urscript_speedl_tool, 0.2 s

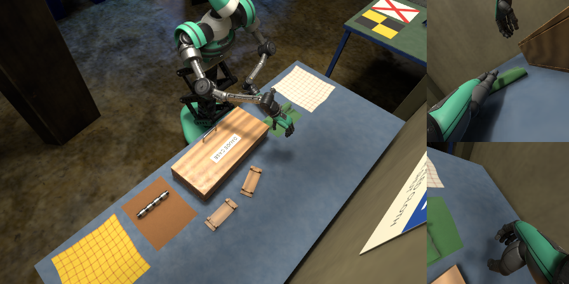R 366 1103 844, 0 100 0, 97 0 -26, 46, tips 15 17 125, 21 77 125, 4 78 126, -12 78 122, -27 80 109. L 347 1270 1080, 31 83 -46, -64 54 54, 30, tips 56 -104 75, 27 -144 97, 4 -154 102, -18 -145 97, -40 -124 84. Base. Camera 2069, 2 82 57, 100 -2 0

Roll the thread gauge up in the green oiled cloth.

speedl(in_tool([0.000, 0.000, 0.000, 0.00, 0.00, 0.00]), a=5) # right
rq_move(132) # right
set_thumb([0.000, 0.000, 0.000]) # right
set_index([0.000, 0.000, 0.000]) # right
set_middle([0.000, 0.000, 0.000]) # right
set_ring([0.000, 0.000, 0.000]) # right
set_little([0.000, 0.000, 0.000]) # right
speedl(in_tool([-0.005, 0.020, 0.027, 0.00, 0.00, 0.00]), a=5) # left
rq_move(175) # left
set_thumb([0.000, 0.000, 0.000]) # left
set_index([0.000, 0.000, 0.000]) # left
set_middle([0.000, 0.000, 0.000]) # left
set_ring([0.000, 0.000, 0.000]) # left
set_little([0.000, 0.000, 0.000]) # left
set_base([0.000, 0.000, 0.00])
